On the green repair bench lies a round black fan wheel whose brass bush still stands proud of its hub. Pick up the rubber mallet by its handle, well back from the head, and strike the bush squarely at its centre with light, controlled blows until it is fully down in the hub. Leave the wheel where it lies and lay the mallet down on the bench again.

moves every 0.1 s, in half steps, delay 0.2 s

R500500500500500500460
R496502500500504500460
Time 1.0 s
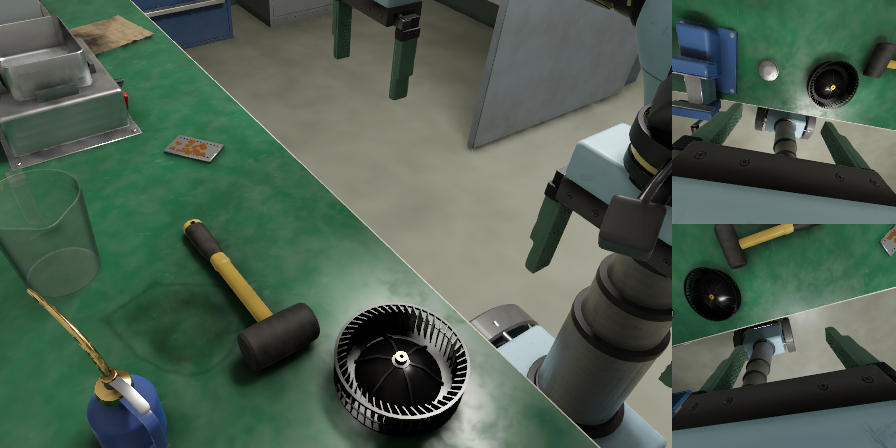C542 R518576404500600500445500584110e530533478 L557577314500600500446500584110e624535283

R488504497500508500460
R480506495500514498469
R472508494500520498500
R464512492500528498500
R458516491498532498500
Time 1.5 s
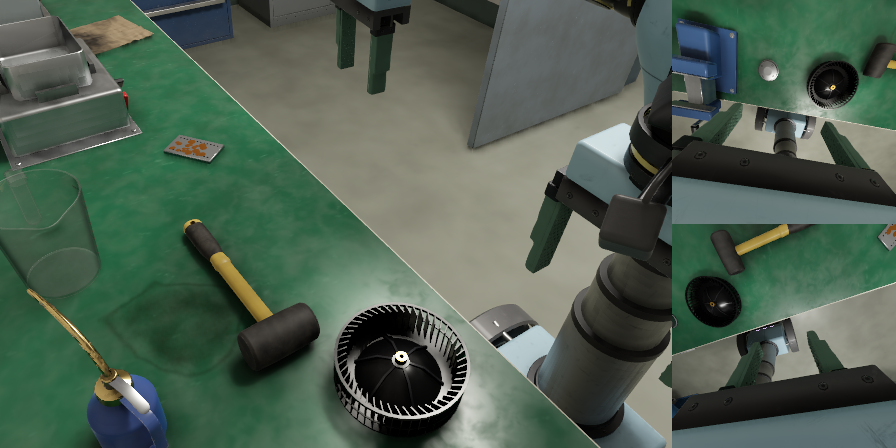C542 R515577403501600500452500588060e529533477 L557577314500600500446500584110e624535283

R454518491498536498500
R452518491500538496500
R453520489500538496500
R453522489498538498500
R455522489498536498500
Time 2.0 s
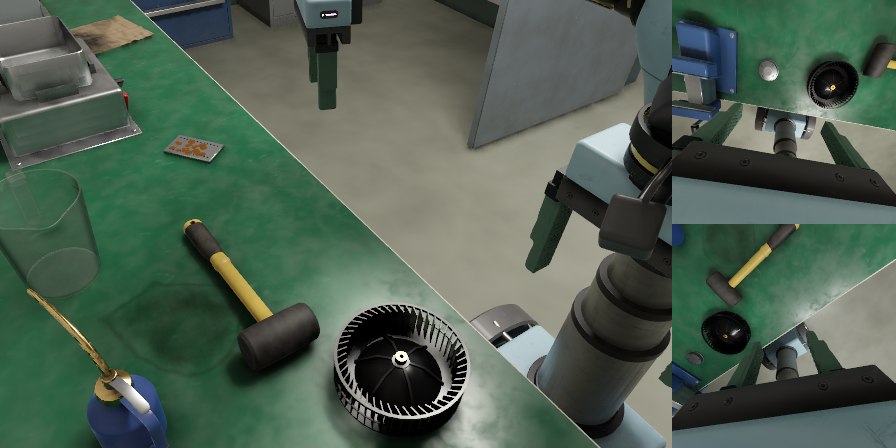C542 R503581401504600499484502599060e527535472 L557577314500600500446500584110e624535283

R454524491500536498500
R455526489500538498500e494502474
R455528489500538498500
R455526489498538498500
R454530491498538498500
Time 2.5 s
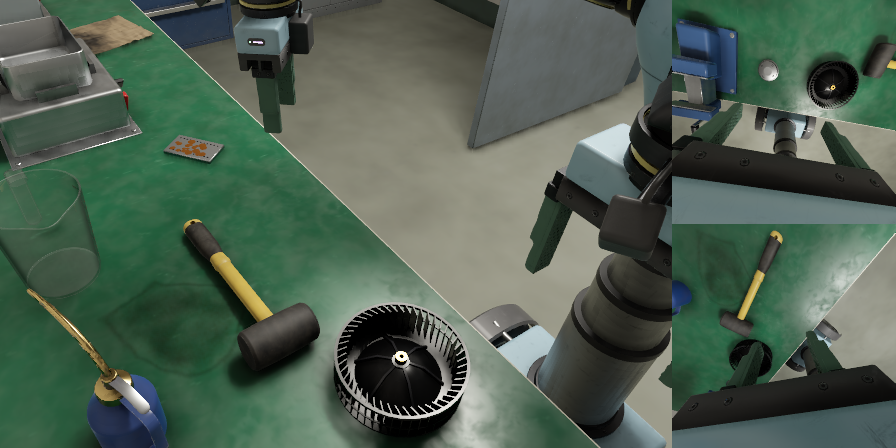C542 R490588397506600497520502598060e525537465 L557577314500600500446500584110e624535283

R454534491500538498500
R457536489500538496500
R457538489498538498500
R457542489498538498500
R458548491500536498500
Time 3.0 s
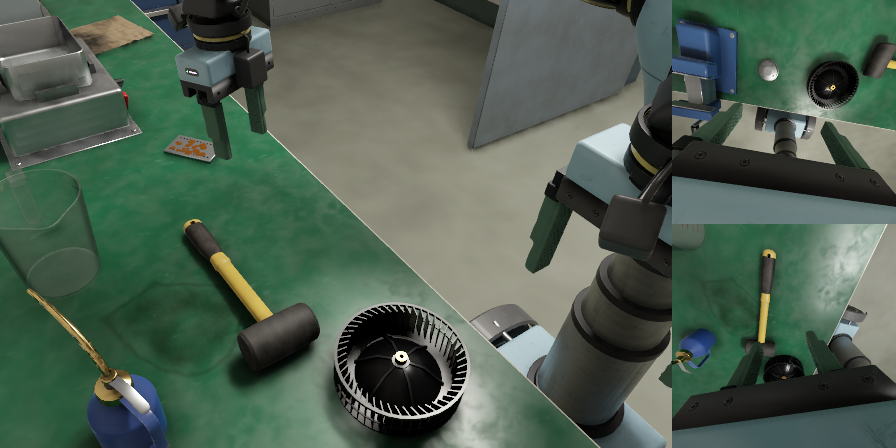C542 R478597394508600494554501584060e523541456 L557577314500600500446500584110e624535283

R458554491500534498500
R466556492500530498500
R474556494500522500500
R482550497500514500500
R490538497500508500500
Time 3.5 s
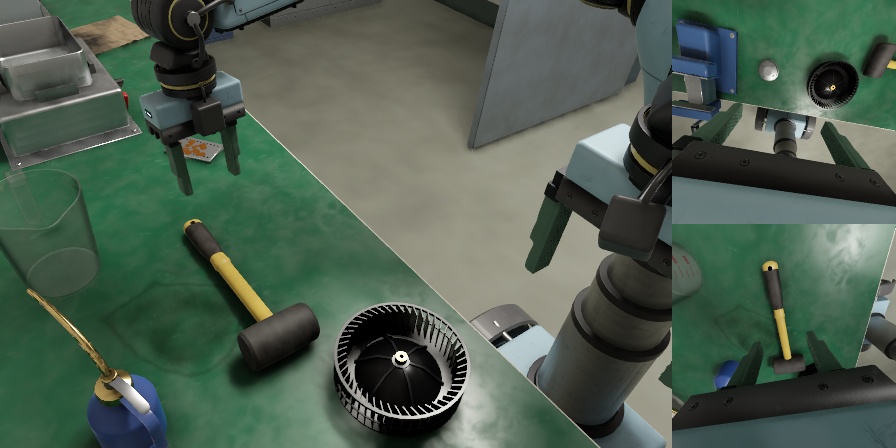C542 R467612392508599491578500563060e522550443 L557577314500600500446500584110e624535283

R498522498
R500508500
hold
hold
hold
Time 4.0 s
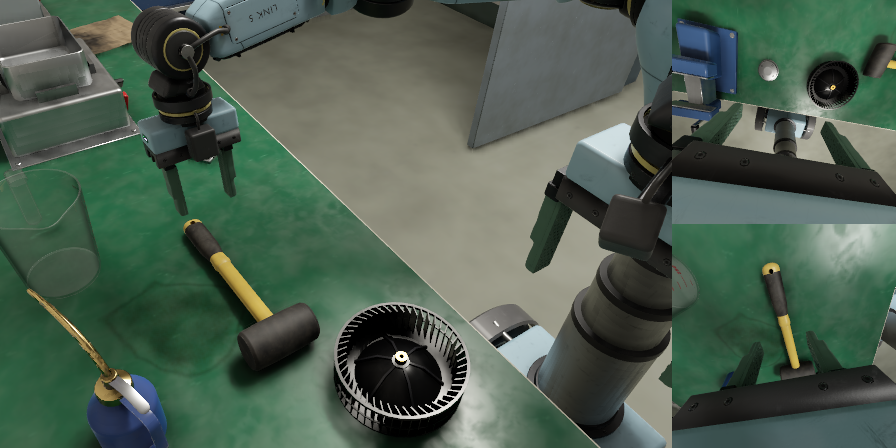C542 R465619392507599491581500559060e523555439 L557577314500600500446500584110e624535283

R500504500 L500506500
R500518500e500514500 L500518500e500518500
R500536498e500532500 L500536500e500536500
R500548500e500546500 L500548500e500546500
R500552500e500548500 L500552500e500548498
R500544500e500542500 L500544500e500542500
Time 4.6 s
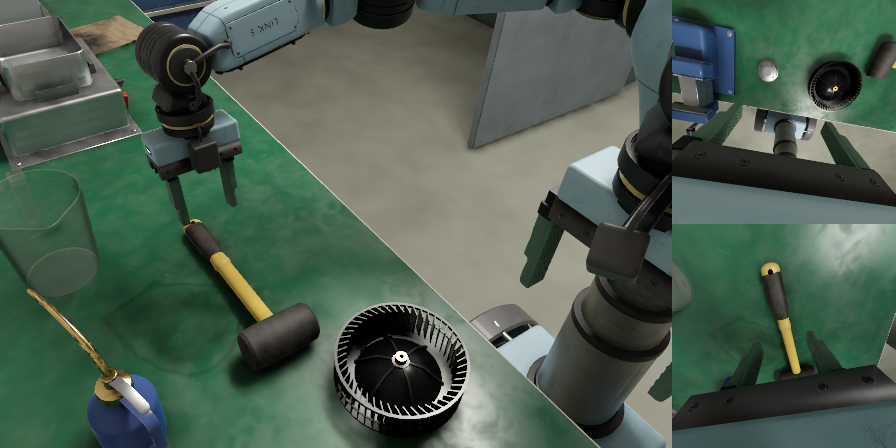C542 R465624391507599490581500559060e523559439 L557583314500600500446500584110e624539283

R500540500e500540500 L500540500e500540500
R500534500e500538502 L500534500e500538502
R500522500e500528504 L500520500e500528502
hold
hold
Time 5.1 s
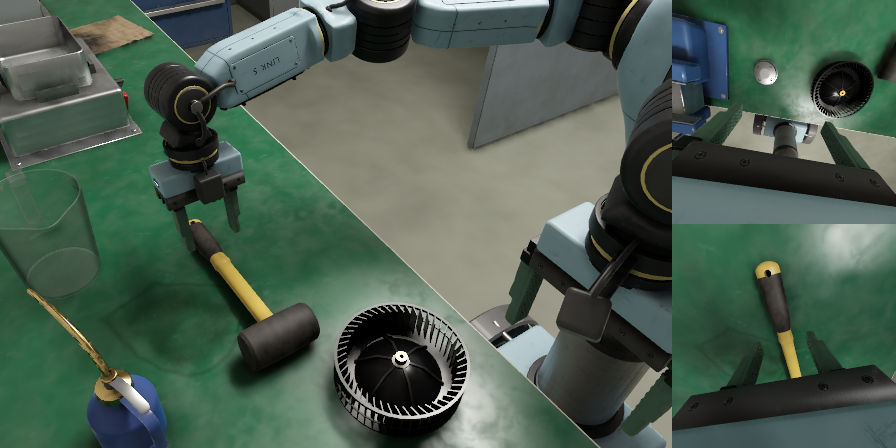C542 R465636391507599491581500559060e523571439 L557594314500600500446500584110e624551283

hold
hold
hold
R502514498
R502526498
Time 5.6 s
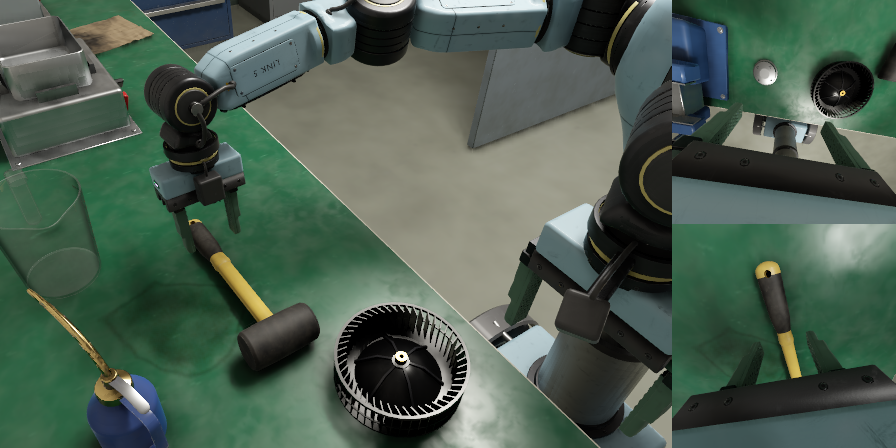C542 R465636391507599490581500559060e523572439 L557594314500600500446500584110e624552283

R502536498
R502538498
R502534498
R502528498
R500522498
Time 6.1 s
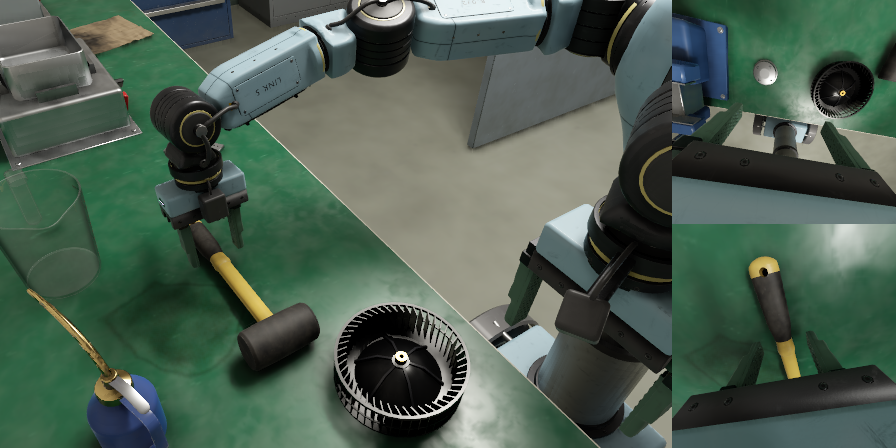C542 R466644391507599490581500559060e523576438 L557594314500600500446500584110e624552283

R500516500
hold
hold
hold
R500500500500500500460
R500500500500500500460
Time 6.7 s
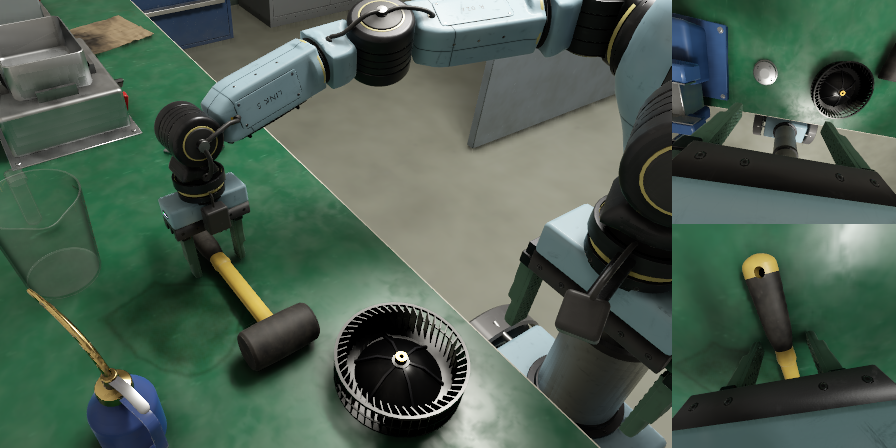C542 R466648391507599490581500559060e523579437 L557594314500600500446500584110e624552283

R500500500500500500460
R500500500500500500460
R500500500500500500471
hold
R498496500500500502500
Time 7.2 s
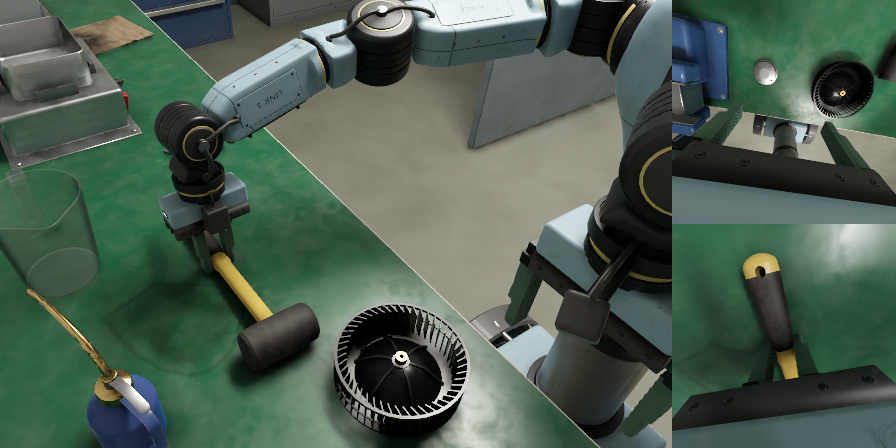C542 R466648391507599490581500559025e523579437 L557594314500600500446500584110e624552283

R498490500501500508500
R496484500501500514500
R496478500499500520500
R494472500496500526500
R494468500494500530500
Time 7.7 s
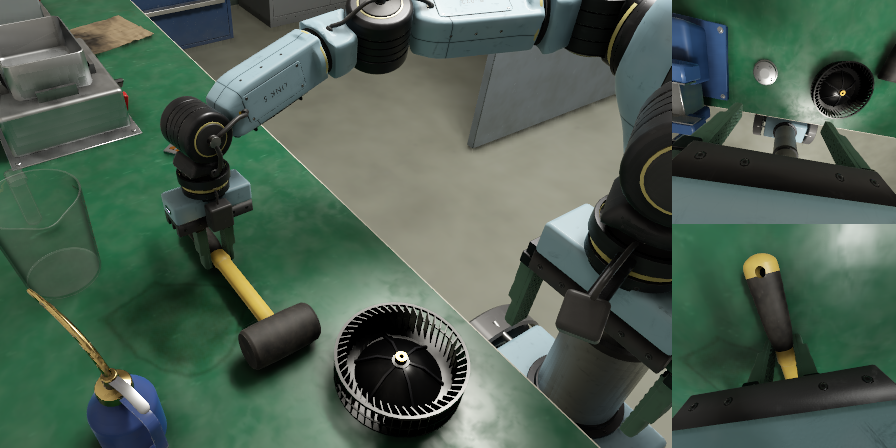C542 R466646390500600491580505559025e523576441 L557594314500600500446500584110e624552283

R494466498492498534500
R496464496488496535500
R496466496486496533500
R496468496484494533500
R498470494484492531500 L500500500
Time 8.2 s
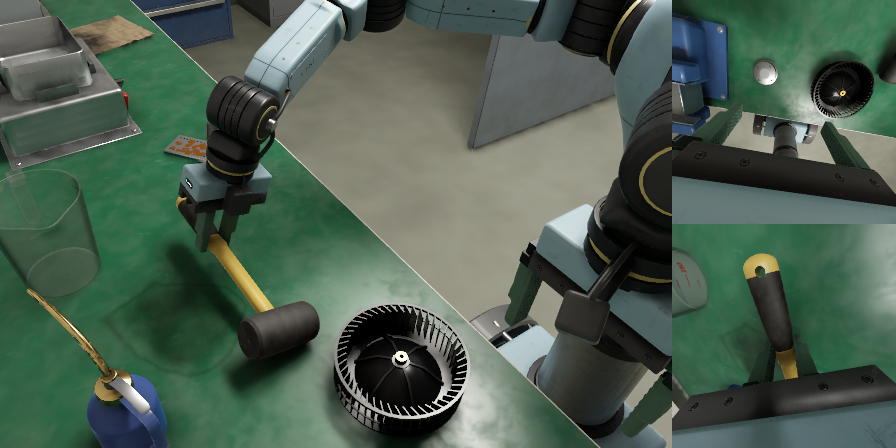C542 R464637390469594485573534560025e522567457 L557594314500600500446500584110e624552283

R498472494484492531500
R496474494482492531500e509500541
R496478496482490531500e509506539
R498480496482490531500e510516537
R498482494482488531500e511524539
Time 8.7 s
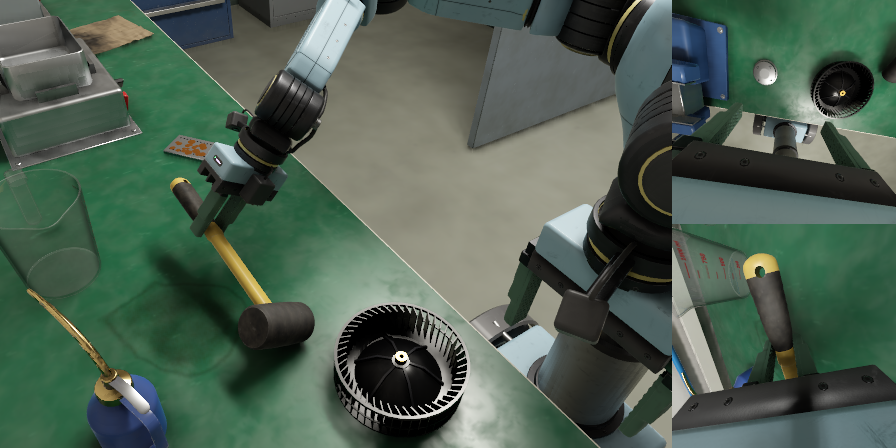C542 R463630388443576469553563557025e525565470 L557594314500600500446500584110e624552283

R498480494480488531500e512528537
R498482496480488531500
R501486490482488525500e512542527
R503492488489492513500e513558521
R500494498493496508500e517568521
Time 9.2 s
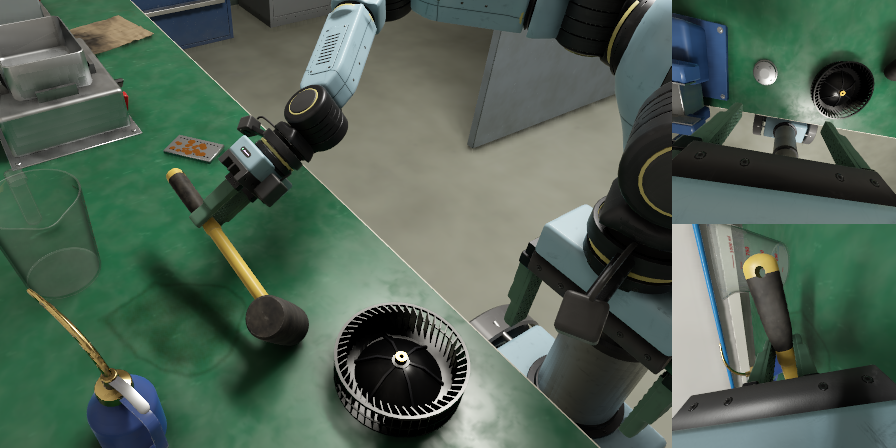C542 R463626387428550452525583549025e528572479 L557594314500600500446500584110e624552283

R500494496493496508500e519576515
R501492490493496508500e522582507
R496492500493498508500e530588506
R496490500491498507500e532586500
R498490500491496507500e533582492
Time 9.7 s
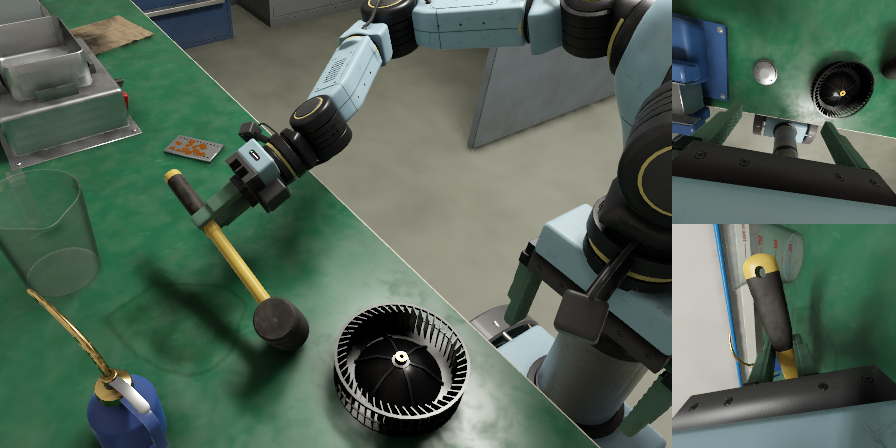C542 R464625385427542446516587546025e532591483 L557594314500600500446500584110e624552283

R498492500491496507500e539588487
R496492502487496513500e554600477
R496492502483492519500e558596474
R494488500478490523500e549572479
R494480498474488522500e537548484
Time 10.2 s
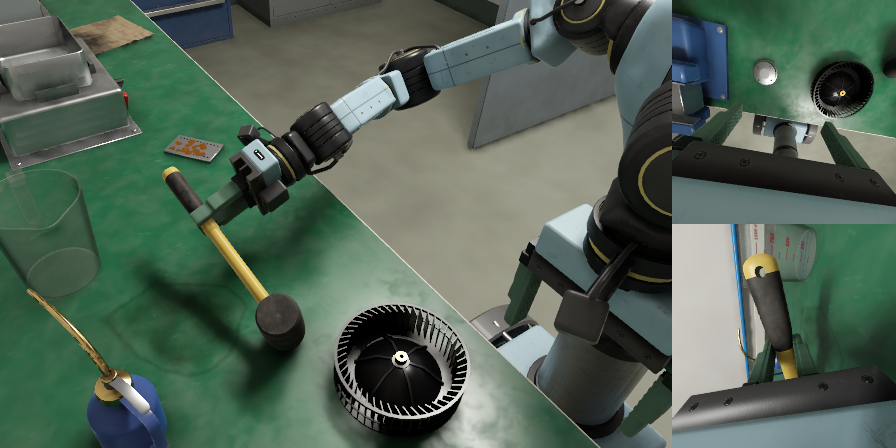C542 R463624385426530440504592540025e543615481 L557594314500600500446500584110e624552283

R496466496469488516500e521524489
R496452494468488506500e504504498
R509444489466490494500e498500498
R527440486469492482500e502504496
R554444475471492476500
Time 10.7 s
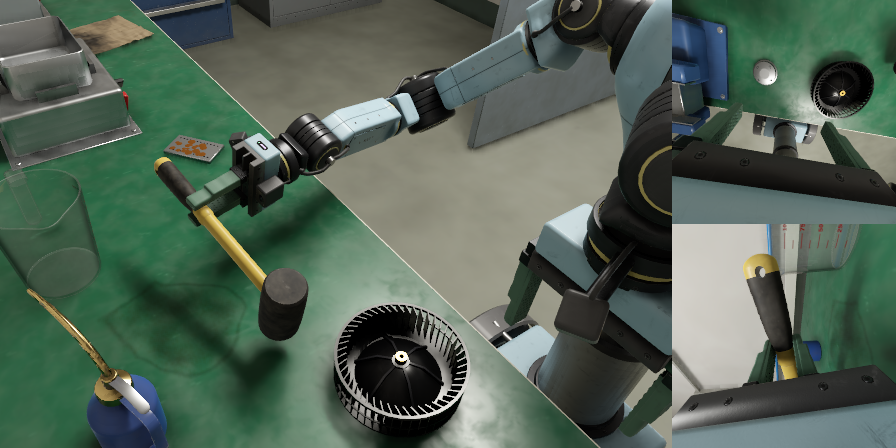C542 R462616384430503428488598515025e551626478 L557594314500600500446500584110e624552283

R578454467475492476500
R591466464479494479500
R592472466483496483500
R584480471487496487500
R570486476489496491500
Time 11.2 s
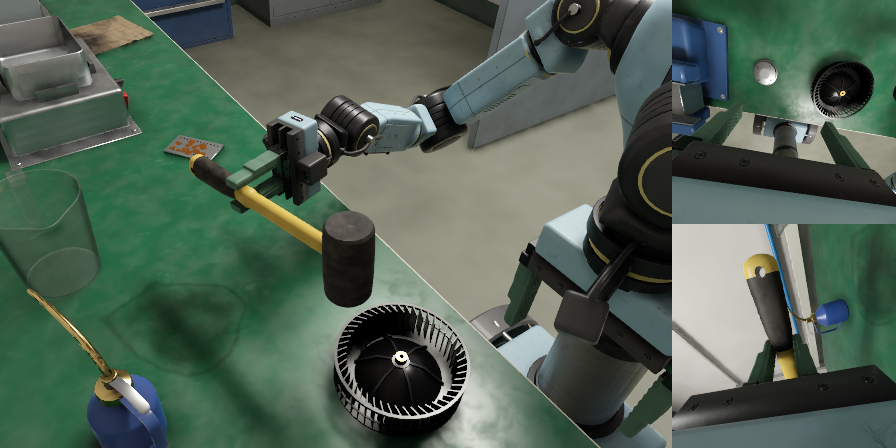C542 R480603377435500424507599493025e557633473 L557594314500600500446500584110e624552283

R555492480492498493500e540532465
R541496485494498494500e534528464
R523496491e521516479
R508498499e509506493
Re502502498
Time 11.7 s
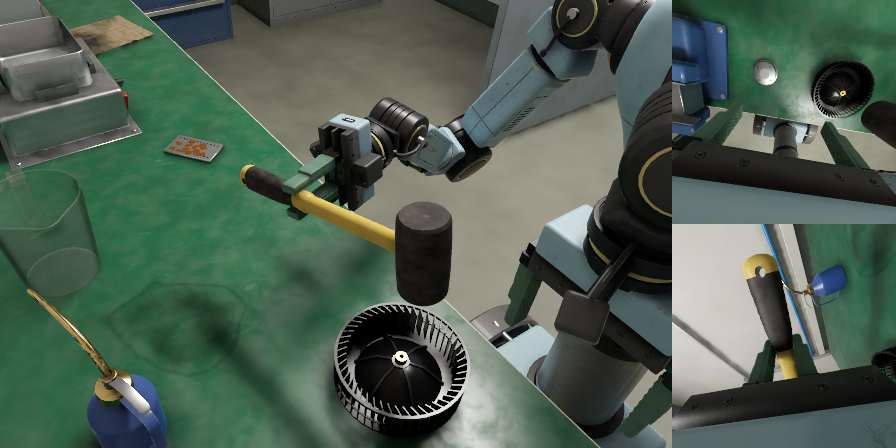C542 R496600372437499422514598488025e568643464 L557594314500600500446500584110e624552283

hold
R500500498
R496570504515502517500
R489682511545502547500
R495638512534502534500e546508537
R506442498481500479500e515518447
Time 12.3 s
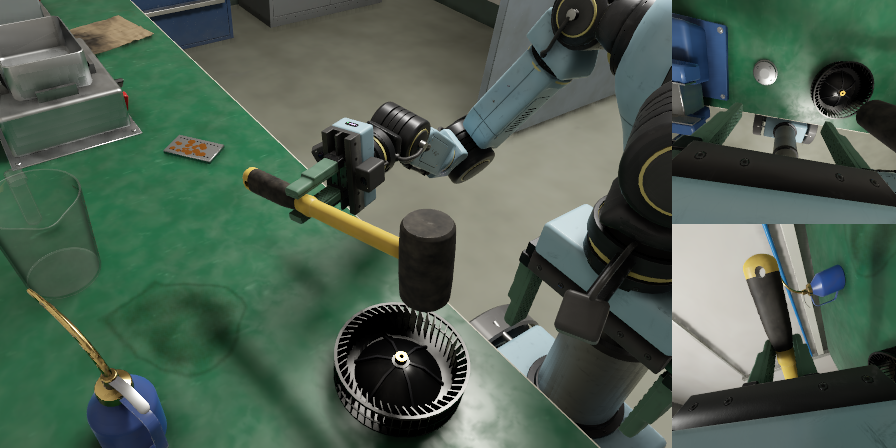C542 R496606372437500423508599493025e571643466 L557594314500600500446500584110e624552283

R511364489468500462500e487512421
R502512500504500504500e506502502
R491646511536500538500e530498558
R498524506502500504500e518508495
R511360491463500457500e488512411
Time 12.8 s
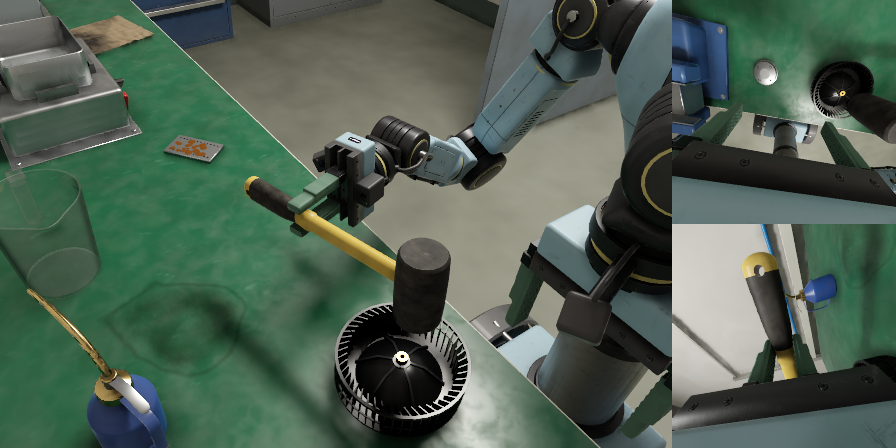C542 R496613372436501423502600500025e576646465 L558594314499600500446500584110e624552283

R506446494489500487500e494504472
R491638509534500536500e520492567
R493594510523500524500e517496549
R508394495470500468500e488506441
R511390491476498472500e486506441
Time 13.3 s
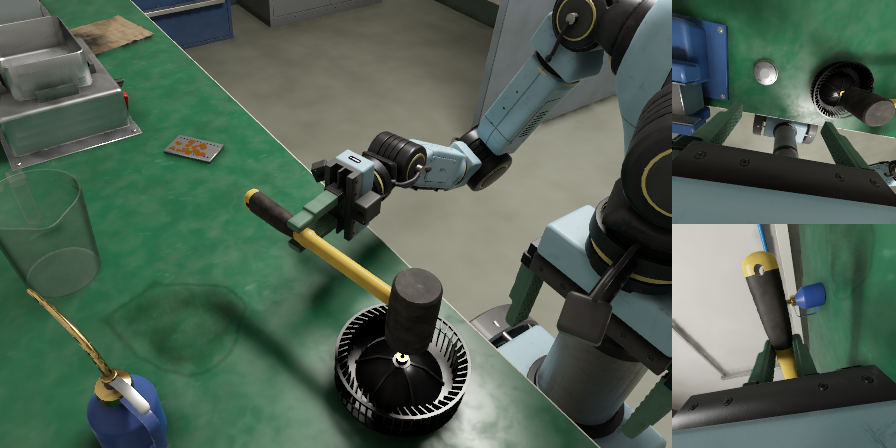C542 R495621373435501424494600507025e579646466 L557594314500600500446500584110e624552283

R498574506519500519500e512496537
R489640511534500538500e521494574
R502480500491498491500e501504488
R511368491469500458500
R504484498498500496500
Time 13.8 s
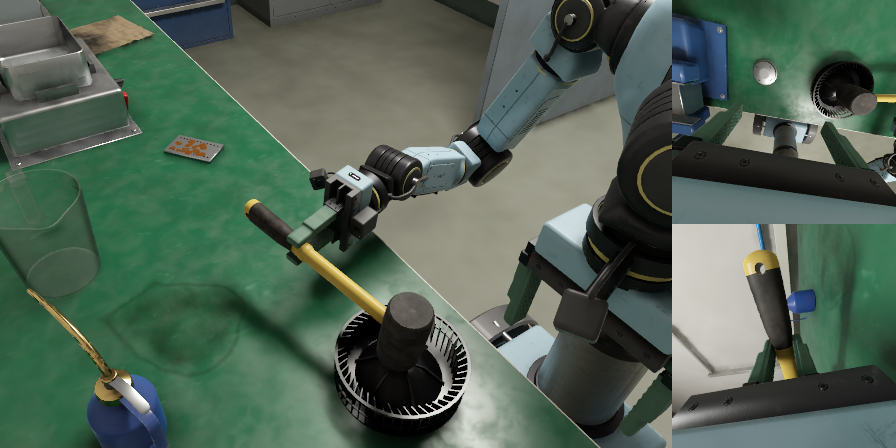C542 R496623373436499423492600505025e579646467 L557594315500600499446500584110e624552283

R489650511537500543500
R495562508513500515500
R510370493463500459500
R509416493481500479500
R493614508528500530500
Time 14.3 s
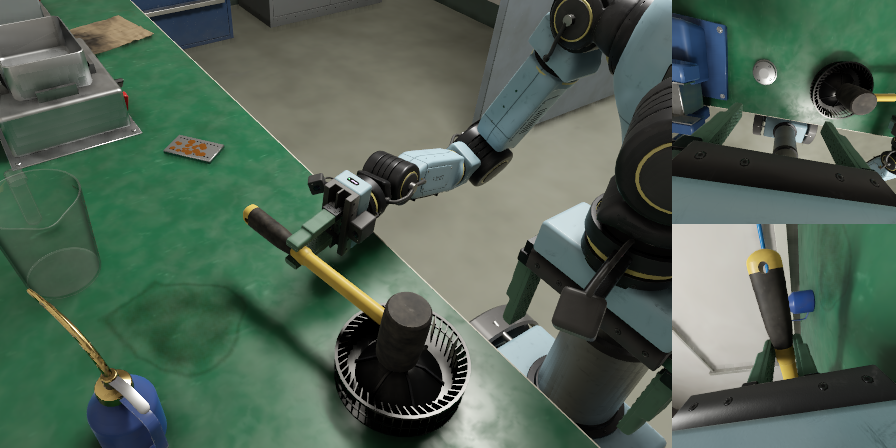C542 R495622373436501423496600505025e580647465 L557594315500600499446500584110e624552283

R489622511530500532500
R506434498479500479500
R513374491472500464500
R500528502508500507500
R487650511537500541500
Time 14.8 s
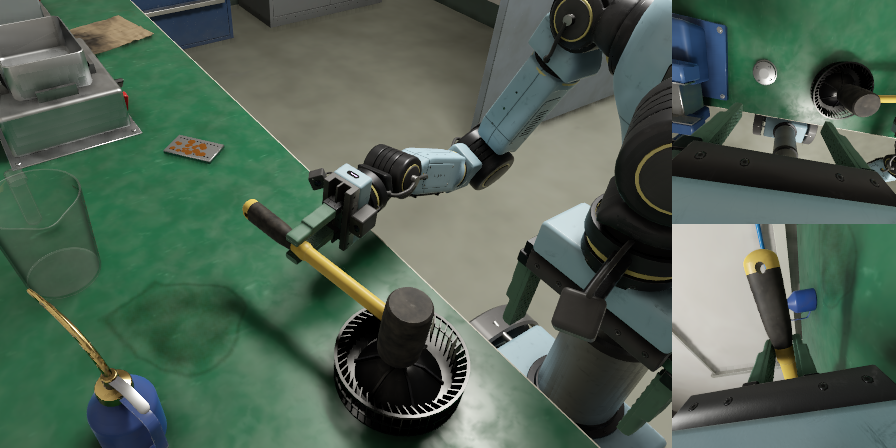C542 R496615373436501423500600501025e579648462 L557594314500600500446500584110e624552283

R498524504502500504500
R513352491461500455500
R513350491465500460500
R506444500483500481500
hold
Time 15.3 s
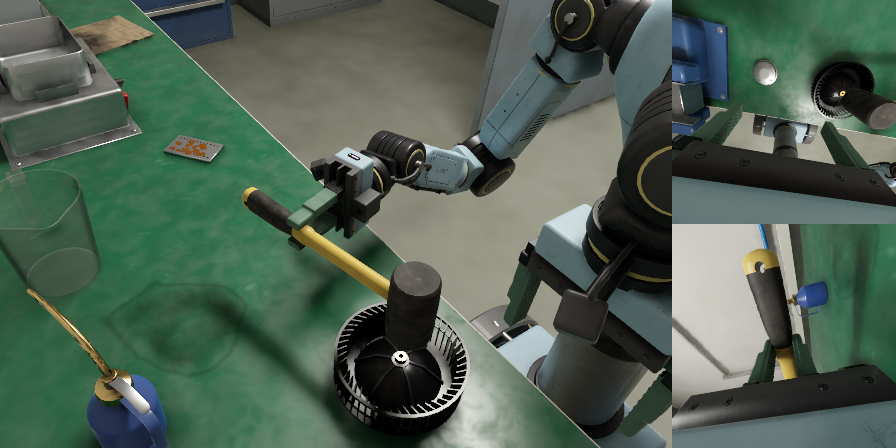C542 R497608372436501423507600495024e578648456 L557594314500600500446500584110e624552283

R500500500
hold
R504494504498500504500
R505500508501500514500
R498586506522500535500
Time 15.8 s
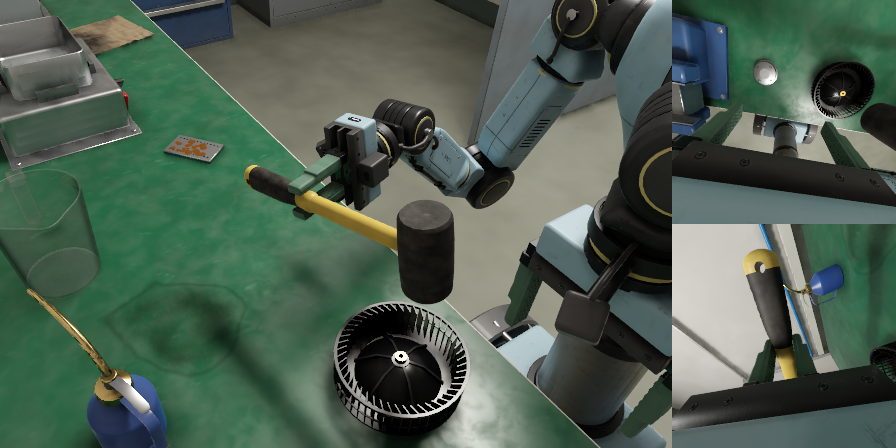C542 R497600372436501423515598489024e577648451 L557594314500600500446500584110e624552283

R486688505548500557500
R492612505526500532500
R508412501474498472500e493504459
R512370495474498466500
R500530502509500509500
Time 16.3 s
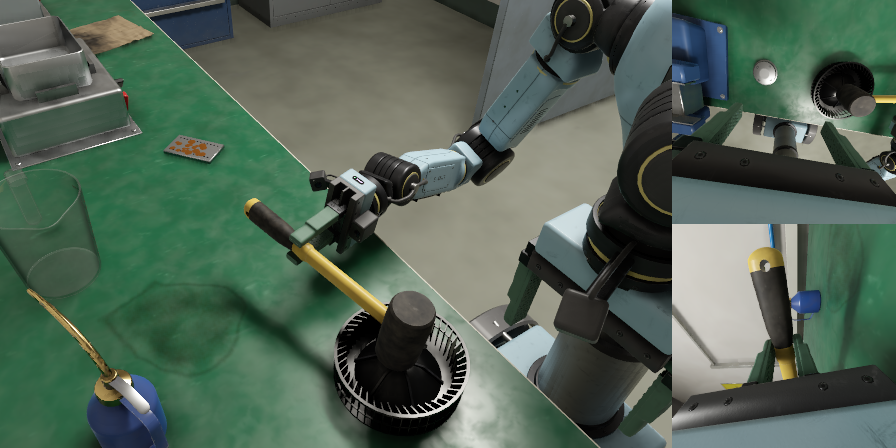C542 R496622374436496423487599505025e581647467 L557594315500600499446500584110e624552283

R488648505535500540500
R498526504502500504500
R510366497467500458500
R506434496487502485500
R492630503532502536500
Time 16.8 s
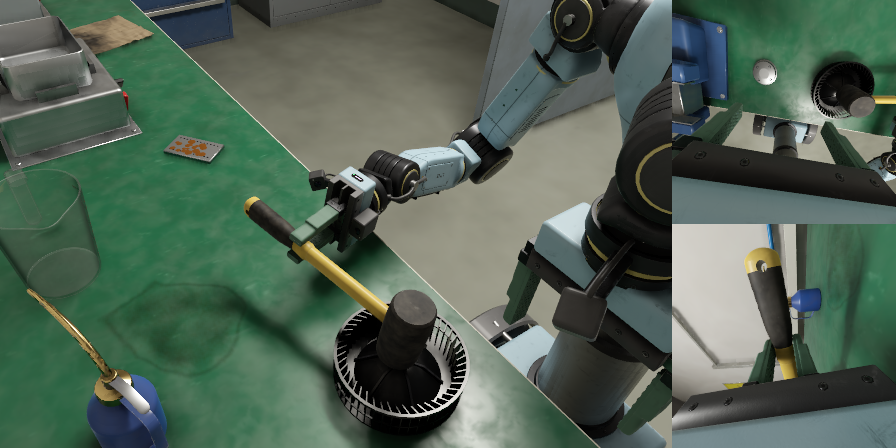C542 R496619374437497423491599504025e580647466 L557594315500600499446500584110e624552283

R492612505526500530500
R506420500476498474500
R512374495472498466500
R500532502507500509500
R486652507537502541500
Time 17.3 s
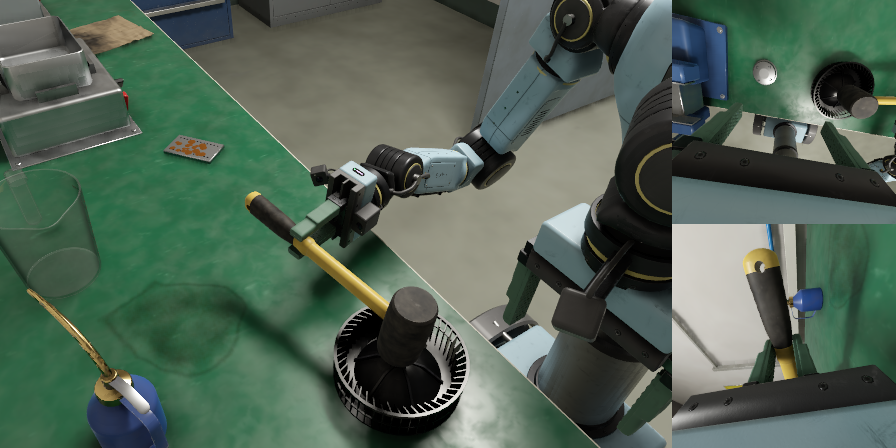C542 R497613373436497423494600501024e580648462 L557594314500600500446500584110e624552283

R498526504504500504500
R512366497467500458500
R506434496487500485500
R490630503532500534500
R491614507526500530500
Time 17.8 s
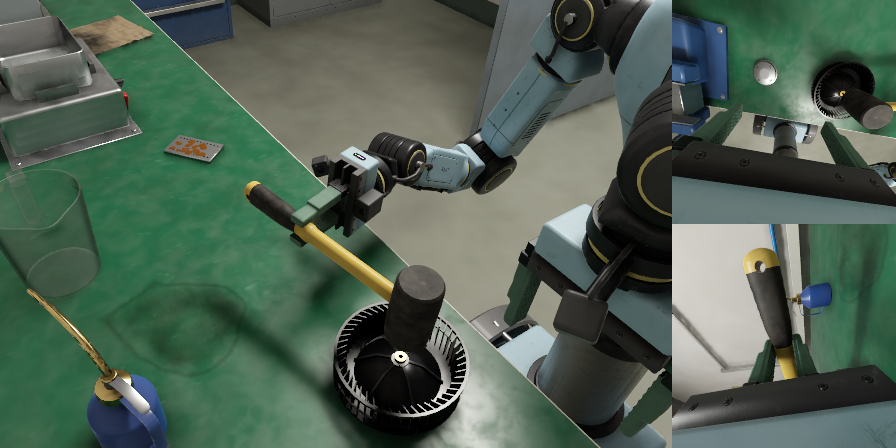C542 R497607373436497423499600497024e580648458 L557594314500600500446500584110e624552283

R508420503476500474500e495506460
R512372495472500466500e487508427
R500526500506500506500e505500514
R488656505537500543500
R496540504507500509500
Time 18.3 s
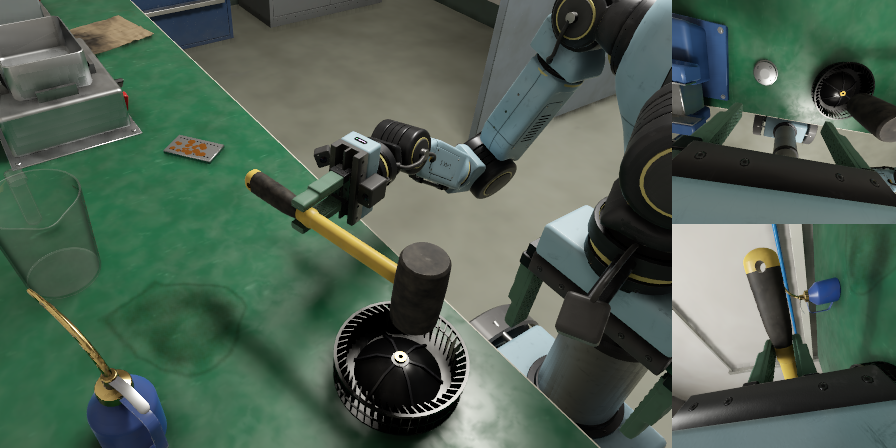C542 R498605373436497423501600496024e580648457 L558594314500600500446500584110e624552283

R512368497465500458500
R510416497481500479500
R494610504532500532500
R488636507536500536500
R504460502485498485500
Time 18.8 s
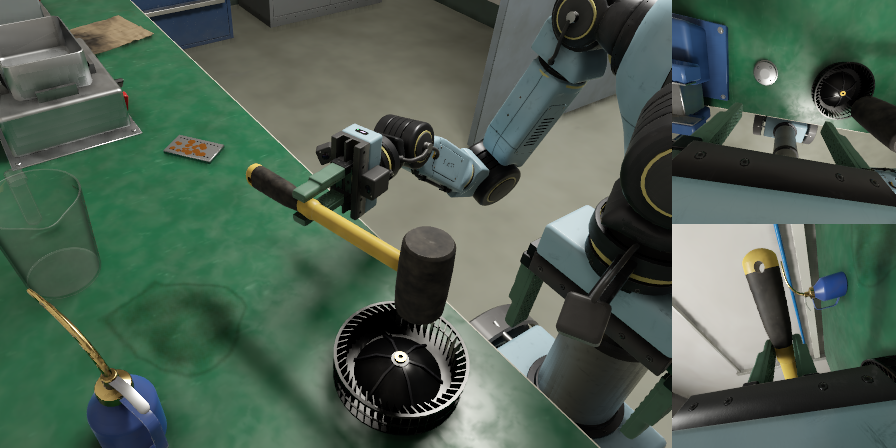C542 R498606373436496423500600495024e581649457 L558594314499600500446500584110e624552283

R512364495469500460500
R502484500498500498500
R488652505537500543500
R494580506517500519500
R512384497468500464500
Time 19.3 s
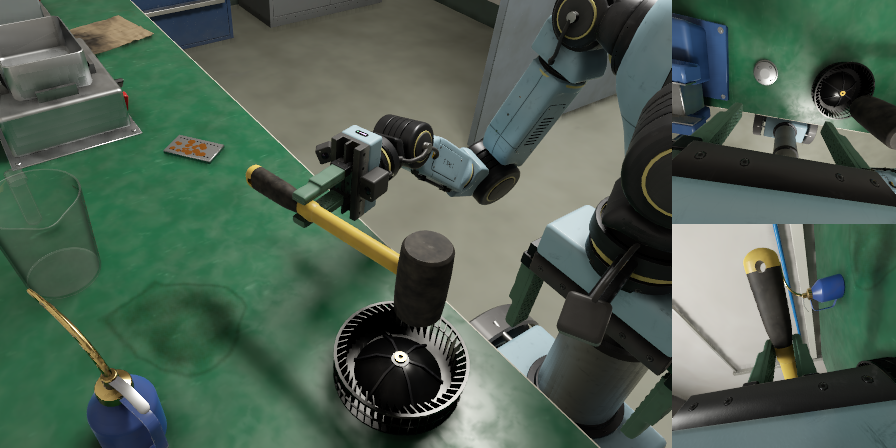C542 R497609373436497423496600499024e581648458 L558594314499600500446500584110e624552283

R512392495478500472500
R496568504517500519500
R486650507537500543500
R502500502496500498500
R514366495467500458500
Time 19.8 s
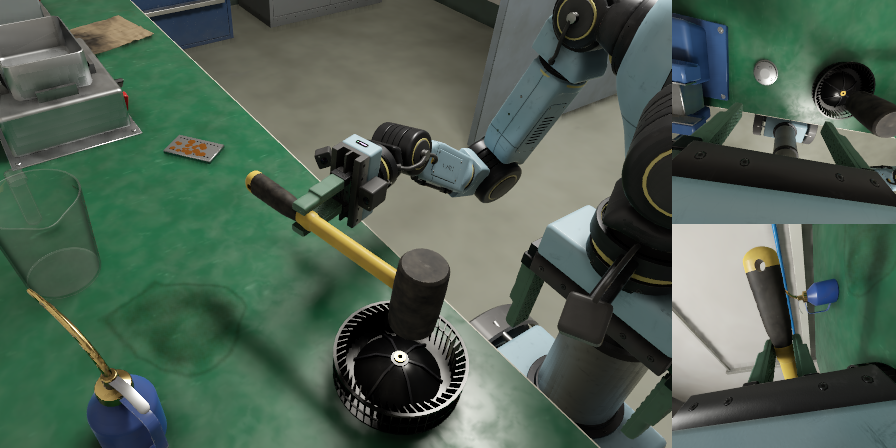C542 R497614373436498423491599504024e582648461 L557594314499600500446500584110e624552283

R506448498491500487500
R488638505536500536500
R490608507524500530500
R508418501474498474500e497506454
R514372493472500466500
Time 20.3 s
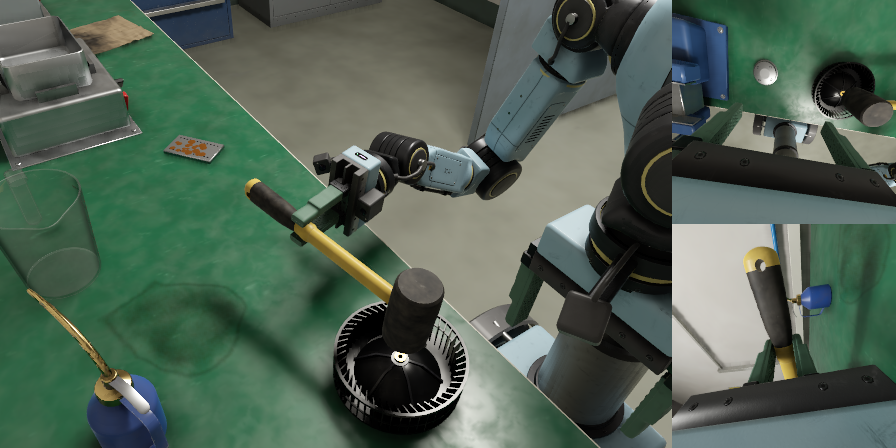C542 R496619373436498423486598509024e582648463 L557594314500600500446500584110e624552283

R500524502506502506500
R486656505537500543500
R496542504507498509500
R512368497467500458500
R510416497481500479500
